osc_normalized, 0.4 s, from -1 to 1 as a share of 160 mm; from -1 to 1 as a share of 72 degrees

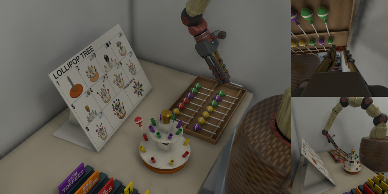R 433 -336 78, -57 -13 -81, 17 -98 4, 25. Base. Camera -51 712 788, 53 -61 -59, -76 -65 0

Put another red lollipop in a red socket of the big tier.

[-0.115, 0.360, 0.431, -0.134, -0.158, 0.018, 0.69, 0.000, 0.000, 0.000]
